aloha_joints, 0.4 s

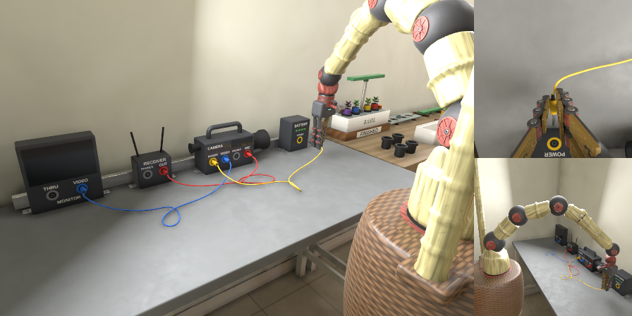R joints 27 42 20 69 2 47 -29, 678 -320 71, 4 1 -100, -1 100 1, 12. Torso joints 286. Base. Camera -187 670 529, 76 -52 -39, -55 -83 2
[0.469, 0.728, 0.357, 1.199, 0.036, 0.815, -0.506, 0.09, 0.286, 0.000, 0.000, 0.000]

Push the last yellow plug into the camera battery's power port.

[0.462, 0.764, 0.348, 1.161, 0.029, 0.814, -0.490, 0.00, 0.286, 0.000, 0.000, 0.000]
